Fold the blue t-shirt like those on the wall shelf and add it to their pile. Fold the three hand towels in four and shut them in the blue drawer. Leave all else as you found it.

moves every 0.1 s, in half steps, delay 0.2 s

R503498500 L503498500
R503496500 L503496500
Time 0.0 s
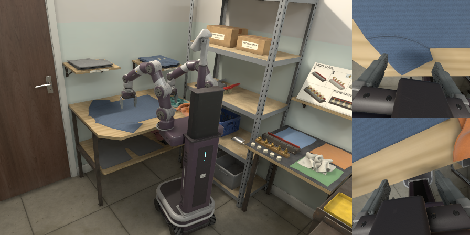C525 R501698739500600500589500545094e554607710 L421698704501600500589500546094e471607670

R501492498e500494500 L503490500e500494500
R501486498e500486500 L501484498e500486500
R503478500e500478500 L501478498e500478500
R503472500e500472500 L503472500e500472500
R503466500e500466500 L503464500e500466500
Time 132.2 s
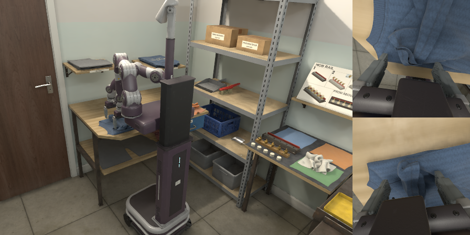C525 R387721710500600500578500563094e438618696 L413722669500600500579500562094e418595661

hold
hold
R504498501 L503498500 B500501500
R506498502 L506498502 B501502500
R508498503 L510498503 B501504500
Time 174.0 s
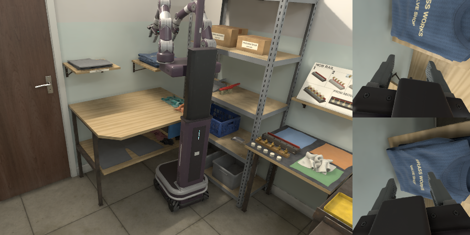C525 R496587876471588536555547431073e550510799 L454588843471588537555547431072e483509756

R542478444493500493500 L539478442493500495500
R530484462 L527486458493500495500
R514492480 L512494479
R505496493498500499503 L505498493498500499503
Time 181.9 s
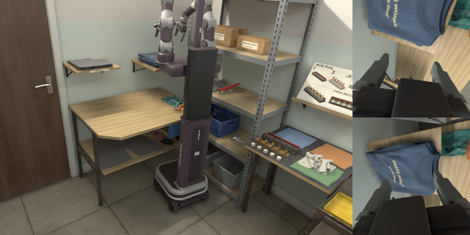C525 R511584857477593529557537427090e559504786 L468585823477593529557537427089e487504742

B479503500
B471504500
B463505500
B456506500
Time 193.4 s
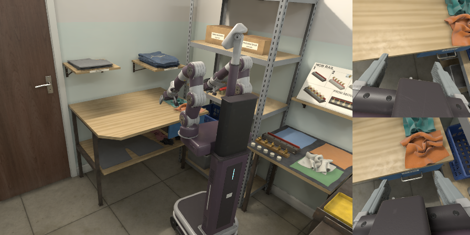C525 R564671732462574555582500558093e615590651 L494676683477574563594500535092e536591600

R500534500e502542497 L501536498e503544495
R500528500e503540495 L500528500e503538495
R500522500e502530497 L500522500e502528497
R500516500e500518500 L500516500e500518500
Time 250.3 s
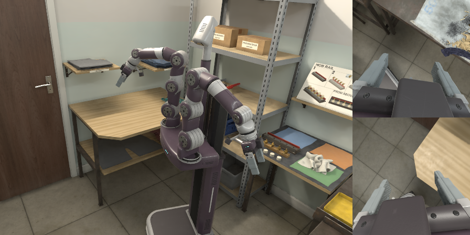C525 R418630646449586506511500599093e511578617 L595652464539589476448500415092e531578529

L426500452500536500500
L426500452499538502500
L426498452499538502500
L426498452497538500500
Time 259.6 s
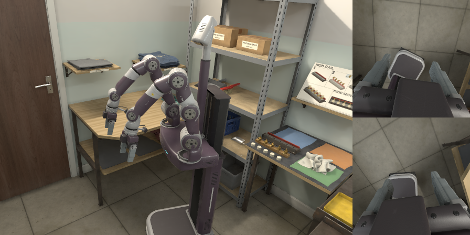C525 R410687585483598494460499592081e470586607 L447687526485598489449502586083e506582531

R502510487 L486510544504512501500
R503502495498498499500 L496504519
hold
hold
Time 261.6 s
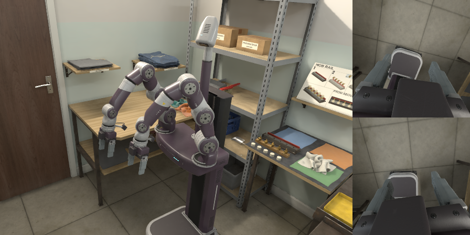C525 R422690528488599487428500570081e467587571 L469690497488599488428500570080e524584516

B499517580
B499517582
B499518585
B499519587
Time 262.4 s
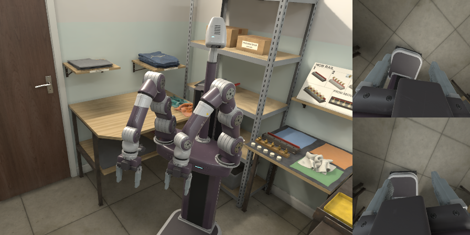C525 R466690470495599484404500528081e486587529 L522690464495599484404500528080e562584507

B499518586
B499518585
B499518583
B499518581
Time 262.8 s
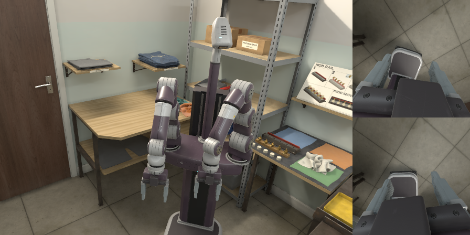C525 R498690450500599483400500503081e503587512 L554690458499599483400500503080e582584510

B499517578
B500516575
B500515570
B499514566
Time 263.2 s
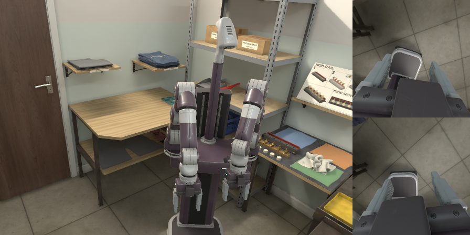C525 R532690439504599483402500480081e522587501 L584690460503599483402500480080e599584517

B499513562
B500512557
B500511551
B500510545
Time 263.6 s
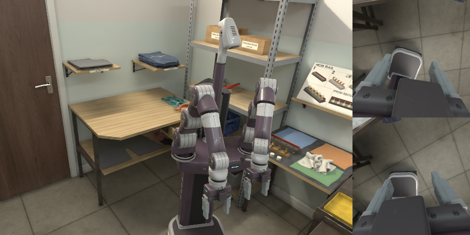C525 R559690437507598484407500462081e538587495 L607690467506598484407500462080e611584525

B500508539
B500507533
B500506527
B500504521
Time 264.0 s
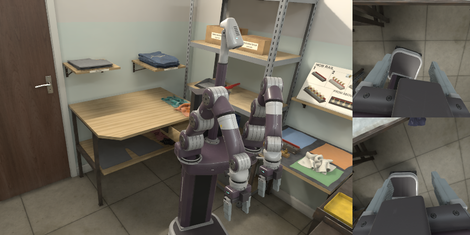C525 R577690437508599485412500452081e549587493 L621690473508599485413500451080e618584532

B500503514
B500502507
B500501504
B502500506
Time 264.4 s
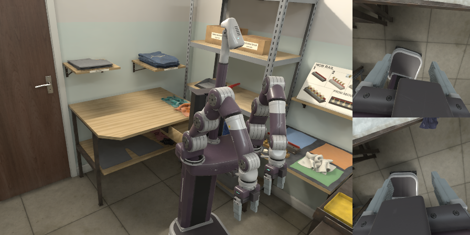C525 R584690438509599485415500448081e553587492 L626690476509598485415500448080e621584534

B503501513
B505502520
B506503527
B508504534
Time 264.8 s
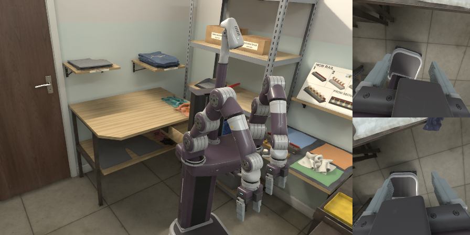C525 R588690438510598486417500445081e557587491 L629690477509598486417500445080e623584535

B509505540
B511506547
B512507553
B514507558
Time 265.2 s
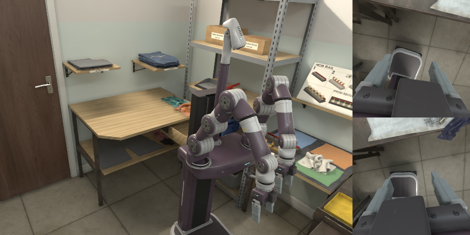C525 R606690438511598487423500436081e568587487 L642690481511598487424500435080e628584538

B515508562
B516509568
B516509572
B517509575
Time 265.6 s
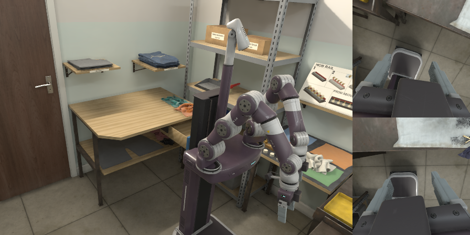C525 R633690442514599489436500423081e587587483 L660690491513599489437500423080e637584545

B518510579
B519511582
B519511584
B519511586
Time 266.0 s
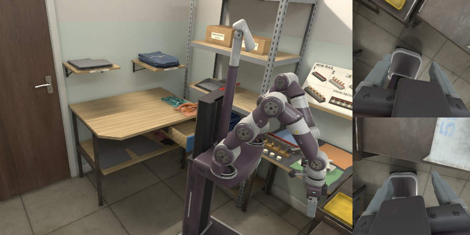C525 R665690454516599493456500410081e610587484 L680690508515599492456500410080e645584555

B519512586
B520512588
B520511587
B520511588
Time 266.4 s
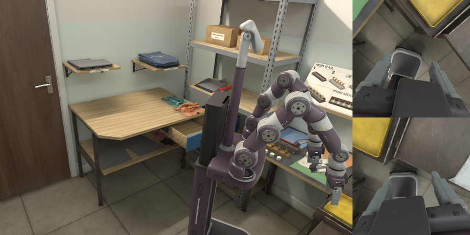C525 R696690475517599497479500402081e636587491 L697690532517599496480500402080e651584568

B519511585
B519511584
B519511582
B518510579
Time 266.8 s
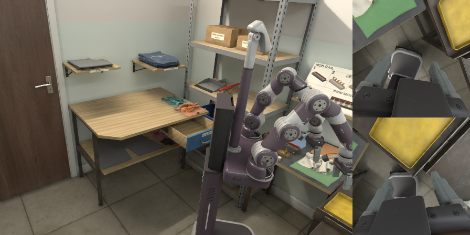C525 R721690504517599501505500400081e659587503 L708690559517599501505500400080e654584583

B518510577
B517509573
B516509568
B514508563
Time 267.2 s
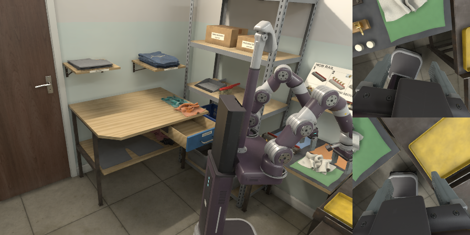C525 R737690534516599505527500404081e676587519 L712690584517599504527500404080e654584596

B513508558
B512507553
B511506548
B510504541
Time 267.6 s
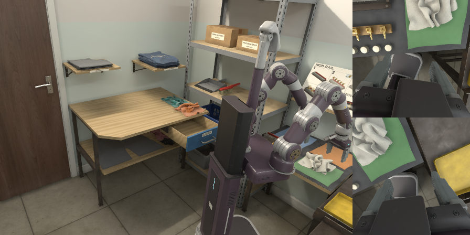C525 R743690559515599508543500410081e686587534 L710690604516599507544500410080e651584606

B508504534
B506503528
B505503522
B504502515
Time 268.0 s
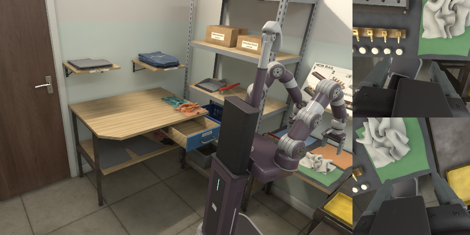C525 R746690574514599509553500415081e691587544 L708690616515599509553500415080e649584611

B502501507
hold
hold
hold
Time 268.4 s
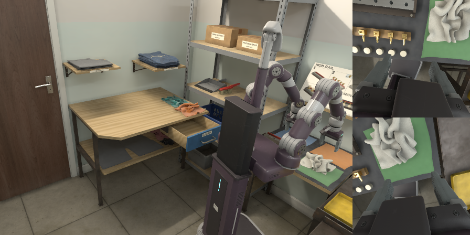C525 R746690579514599510555500416081e693587547 L707690620515599509555500417080e648584613

hold
hold
R501502498498492499497 L502506497500508500497
R503504495498482499494 L506514495502516501494
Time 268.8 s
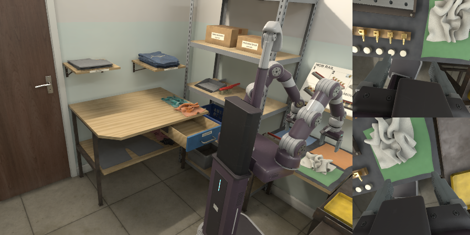C525 R746690579514598510555500416081e693587547 L707690619515598509555500417080e649584613

R507508493497472498500 L510524493503524502500
R510510493496466499497 L514528490502530504496
R510512493496464499500 L517530490502534504500
R509512491496464499496 L516532492503534502496
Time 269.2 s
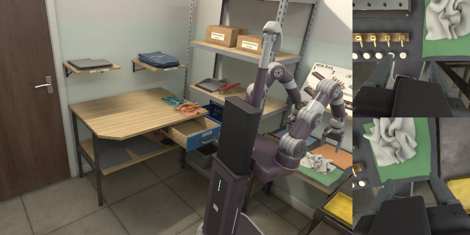C525 R748692577513599510569498428072e695589547 L709695618514599508541502409070e654586612

R509512491495462497500 L514532490503534502500
R509512491495462497497 L514530490503532502497
R510512490497464498500 L514530490503532502500
R511512491496464499497 L516532492503534502496
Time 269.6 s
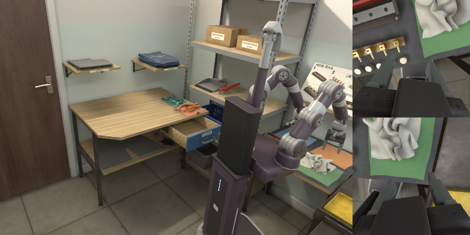C525 R750695576512599510586495450065e698590547 L713702616513599507517505402063e661591612

R510512493494464498500 L514532490502534504500
R509512491494462498496 L515532489502532504496
R510512490495462497500 L514532490503532502500
R511510491497464498497 L516530492503534502497
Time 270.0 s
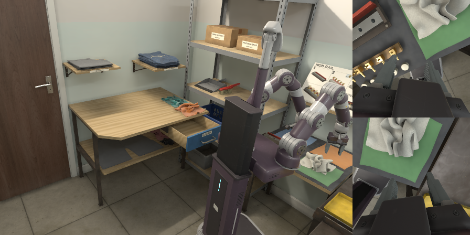C525 R753698574510599509597493475058e702593547 L717709614511599506493507400055e668596611

R509512491497464498500 L514530490503534502500
R509512491494464498497 L514530490503532502496
R510510493495464497500 L516532492503532502500
R510512493497462498496 L516532492502534504496
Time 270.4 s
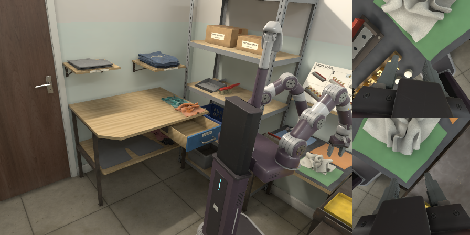C525 R755701572508599509600491502052e705595547 L720716612510599505469508405048e674601610

R510512490496462499500 L514530490502534504500
R511512491494464498497 L514530490503532502496
R510512493495464497500 L514532490503532502500
R509512491495464497497 L516532492503532502496
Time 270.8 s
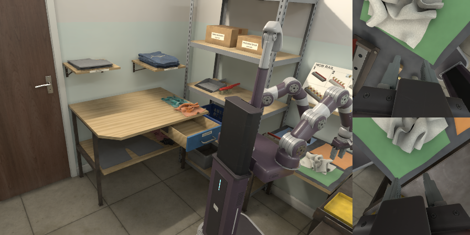C525 R758704570507599507595491530045e708597547 L724723610508600505446509416040e680607609

R509510491495464497500 L516530492503534502500
R509510491496464499500 L513528492503532502500
R507508493496470499500 L510524493503526502500
R505506496498480499500 L508516496502518501500
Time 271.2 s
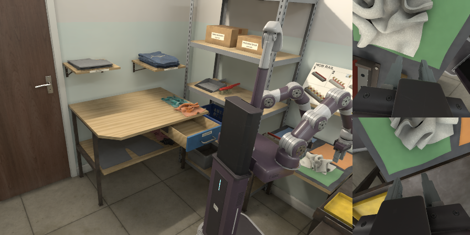C525 R760706568507600506584491554042e711600547 L727730609507600505427509432036e685614607

R501502498 L504508498
hold
R497498500498500499500
hold
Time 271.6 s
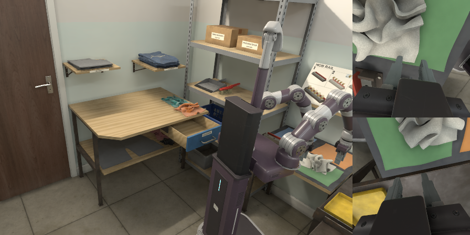C525 R761707568506600506578491561042e712600547 L729733608507600506422509438036e686616607

L497498500
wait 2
R497496500 L496498502
R496496502
hold
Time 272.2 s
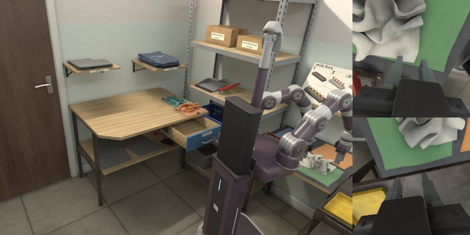C525 R761707568507600505578492562042e712600547 L728732608507600506422509438036e686616607

hold
hold
L499506502500502500500
L499514502
L500524500
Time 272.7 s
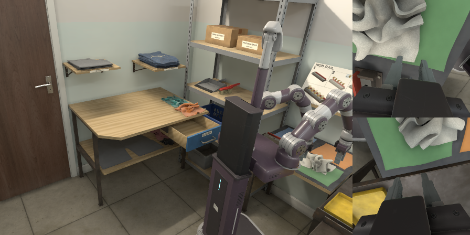C525 R761707568507600505578492562042e711600547 L728733608507600505422509438036e686616607

L503530500
L502534501
L500532500
L500526500
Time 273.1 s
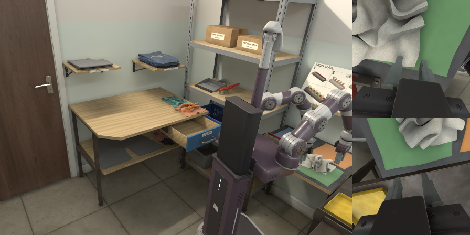C525 R761707568507600505578492562042e711600547 L729739608506600505422508438036e689622607

L500518500
L499508502498500499497
L499506502498500499496
hold
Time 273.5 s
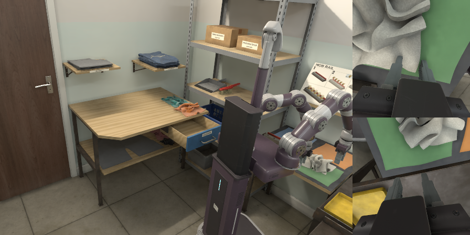C525 R761707568507600505578491562042e711600547 L729743608507600505422508438034e690624607

hold
L500506503501500498500
hold
hold
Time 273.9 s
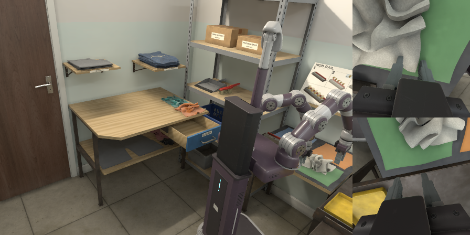C525 R761707568507600505578492562042e712601548 L729743608506600505422508438033e690624607

L499506502500500500495
L499506502500500500490
hold
L494504498500502500492
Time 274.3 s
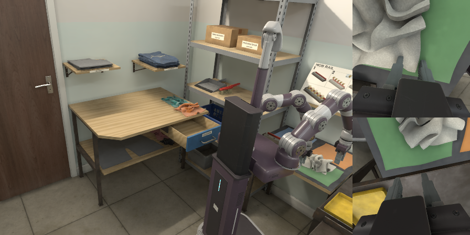C525 R761707568507600505578492562042e712601548 L729743608506600505422508438023e691625607

hold
L491504499498500503494
L490504497
L490504497498500503495
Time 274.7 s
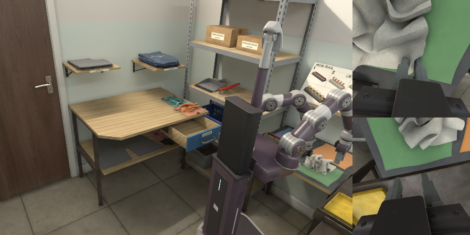C525 R761707568507600505578492562042e711600548 L730743608507600505422508439011e690624607

hold
L490504497498500503500
hold
L491504499498500503500
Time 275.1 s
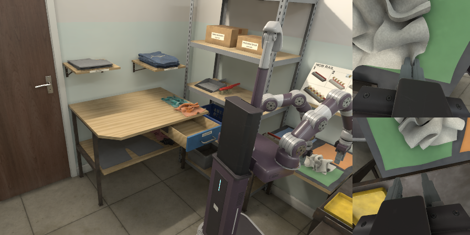C525 R761707568507600505578492562042e711600547 L729742608506600504421507439006e690624607

L491504499498500503490
L491502499
hold
L493498500
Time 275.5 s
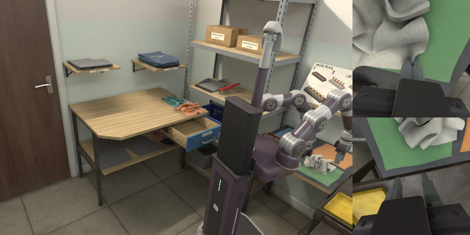C525 R761707568507600505578492562042e711600547 L729742608505600503421506439004e690624607

L493488500
L493476503
L495466504
L496464502
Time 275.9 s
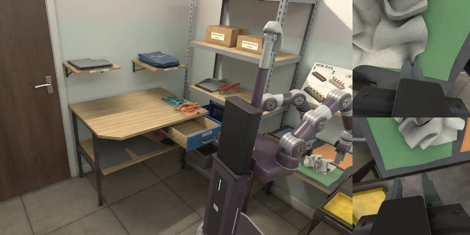C525 R761707568507600505578492562042e711600547 L728740608505600503421506439004e689622608

L494464501
L494468501
L496480502
hold
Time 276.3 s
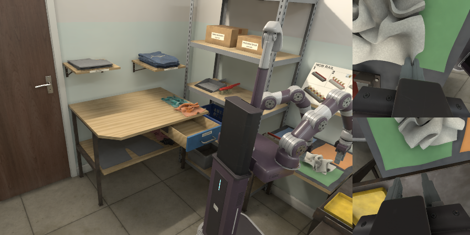C525 R761707568507600505578492562042e711600547 L728733608505600503421506438004e686617608

hold
hold
hold
L494484501
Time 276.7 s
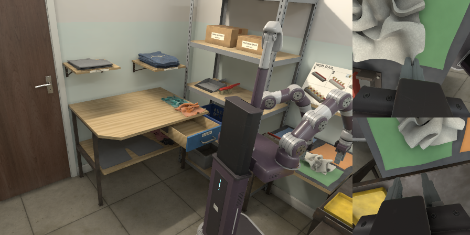C525 R761707568507600505578492562042e711600547 L728732608504600503421505438004e686616608

L490468503
L487452505
L485442507
L484436506502500501500
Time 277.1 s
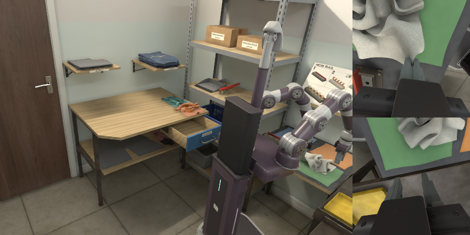C525 R761707568507600505578492562042e711600547 L726727609505600503421506438004e683612609

L484436506
L484436506
L484436508500500500500
L484436508501500498500
